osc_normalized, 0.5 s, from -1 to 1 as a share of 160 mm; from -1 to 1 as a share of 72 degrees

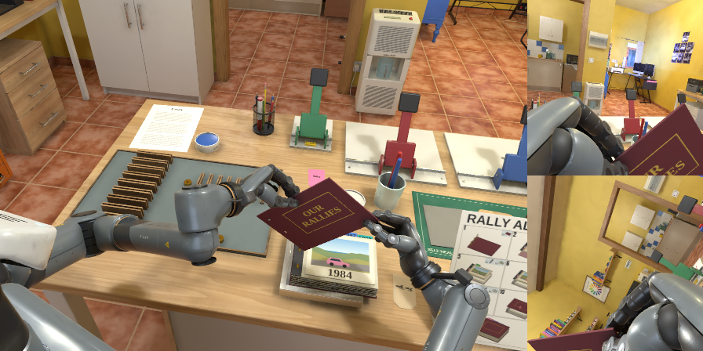R 614 -249 265, -29 91 30, 96 27 10, 0, tips 16 40 123, 24 53 124, 6 53 124, -13 40 62. L 558 -97 298, 44 -65 -62, -89 -37 -26, 0, tips 17 -39 123, 24 -54 125, 6 -52 124, -14 -43 56. Base. Camera 12 -329 870, 66 37 -65, 50 -86 3

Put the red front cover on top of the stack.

[0.000, 0.000, 0.000, 0.000, 0.000, 0.000, 1.00, 0.000, 0.000, 0.000, 0.000, 0.000, 0.000, 0.000, 0.000, 0.000, 0.000, 0.003, -0.020, 0.000, 0.000, 0.000, 0.000, 0.000, 0.000, 0.87, -0.016, 0.131, 0.041, 0.007, -0.097, 0.028, 0.000, -0.074, 0.024, 0.000, 0.003, 0.006, 0.000, 0.000, 0.000]
